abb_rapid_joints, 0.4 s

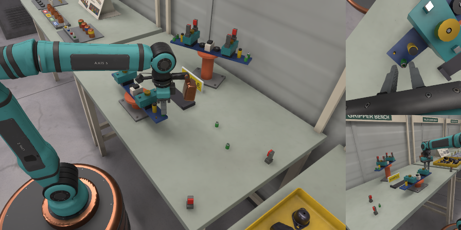R joints 12 -12 111 0 81 10, 523 -95 119, 0 0 -100, 36 93 0, 25. Base. Camera 221 -806 787, 32 67 -67, 90 -44 0
MoveAbsJ [11.8,-12.0,110.6,0.2,81.1,9.6], vmax, fine, tool0;
g_MoveTo 25.4;
Set_base [0.0,0.0,0.0];

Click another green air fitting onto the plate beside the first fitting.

MoveAbsJ [17.4,-4.5,101.8,0.2,82.5,3.9], vmax, fine, tool0;
g_MoveTo 36.8;
